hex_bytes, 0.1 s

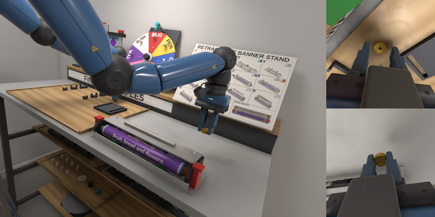R 179 241 569, 0 100 0, 83 0 -56, 23. L -211 300 976, 0 100 0, 9 0 -100, 42. Base. Camera 1258, 5 32 95, 99 -15 0

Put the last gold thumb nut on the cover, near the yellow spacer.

800800800800800800DB88018008338008008009EE800800800
